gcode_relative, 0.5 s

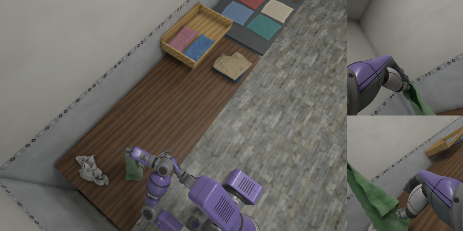R 524 -31 246, 81 53 -26, 58 -80 16, 56, tips 15 11 124, 21 82 125, 4 82 125, -13 82 121. L 655 51 496, 73 21 -65, -62 -18 -76, 0, tips 14 -39 125, 22 -49 125, 6 -49 125, -12 -46 122. Base. Camera 312 140 1583, 24 -33 -91, -79 -62 2

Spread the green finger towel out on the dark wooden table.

T1 G91 G1 X0.1 Y2.2 Z1.5 A4.7 B1.1 C-2.3 S55.9
T2 G91 G1 X2.9 Y-6.6 Z0.8 A0.0 B-0.4 C1.8 S0.4
